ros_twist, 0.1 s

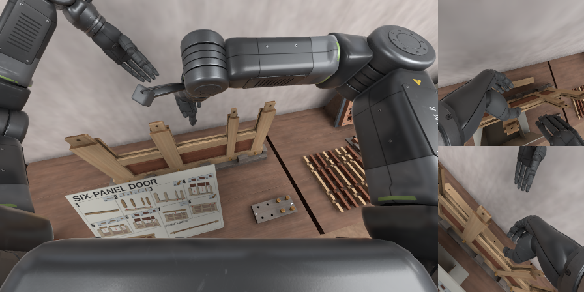R 381 87 366, 3 0 -100, 86 51 3, 23, tips 15 29 124, 21 68 125, 4 66 125, -13 67 122, -28 69 109. L 509 209 437, -35 -68 -65, -78 -17 61, 50, tips 15 -14 125, 21 -79 126, 4 -79 126, -12 -80 122, -27 -82 109. Base. Head 0 55. Camera 64 1 672, 57 0 -82, 0 -100 0

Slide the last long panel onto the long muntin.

right_twist: {linear: {x: -0.095, y: 0.109, z: 0.092}, angular: {x: -0.04, y: -0.04, z: 0.60}}
right_gripper: {position: 0.007}
right_thumb: {thumb_x: 0.011, thumb_y: 0.078, thumb_z: -0.021}
right_index: {index_x: -0.005, index_y: -0.044, index_z: -0.011}
right_middle: {middle_x: 0.005, middle_y: -0.020, middle_z: -0.010}
right_ring: {ring_x: 0.000, ring_y: 0.000, ring_z: 0.000}
right_little: {little_x: 0.000, little_y: 0.000, little_z: 0.000}
left_twist: {linear: {x: 0.000, y: 0.000, z: 0.000}, angular: {x: 0.00, y: 0.00, z: 0.00}}
left_gripper: {position: 0.050}
left_thumb: {thumb_x: 0.000, thumb_y: 0.000, thumb_z: 0.000}
left_index: {index_x: 0.000, index_y: 0.000, index_z: 0.000}
left_middle: {middle_x: 0.000, middle_y: 0.000, middle_z: 0.000}
left_ring: {ring_x: 0.000, ring_y: 0.000, ring_z: 0.000}
left_little: {little_x: 0.000, little_y: 0.000, little_z: 0.000}
cmd_vel: {linear: {x: 0.000, y: 0.000}, angular: {z: 0.00}}
head: {pan: 0.00, tilt: 0.00}
